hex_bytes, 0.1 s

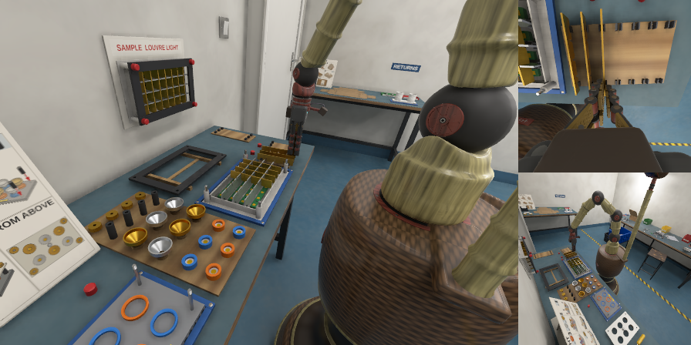R 162 367 823, 0 100 0, 28 0 96, 2. Base. Camera 412, 4 50 86, 100 -7 0

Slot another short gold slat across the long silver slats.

8007EE740800800800FFF800800800
